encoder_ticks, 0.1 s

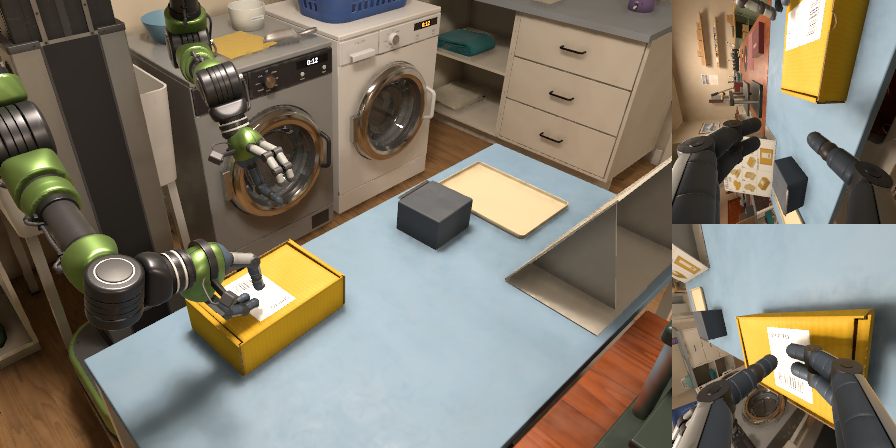R joints 0 30 52 80 -90 79, 629 -18 117, 0 64 -77, 6 -76 -64, 11, tips 0 -16 145, 12 11 146, -12 14 146. L joints -18 -26 127 -9 -78 20, 458 165 156, 90 4 -42, -42 -1 -91, 50, tips 0 34 145, 12 -33 146, -12 -33 146. Torso joints 697. Base. Camera 1223 -335 737, -62 52 -59, 65 76 -1
2042,2384,2640,2956,1020,2946,11,0,-16,145,12,11,146,-12,14,146,1847,1752,3497,1948,1163,2276,50,0,34,145,12,-33,146,-12,-33,146,697,0,0,2048

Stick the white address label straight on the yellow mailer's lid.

2068,2342,2738,2956,984,2998,22,0,-20,146,12,18,146,-12,20,146,1847,1753,3495,1947,1163,2276,50,0,34,145,12,-33,146,-12,-33,146,697,0,0,2048
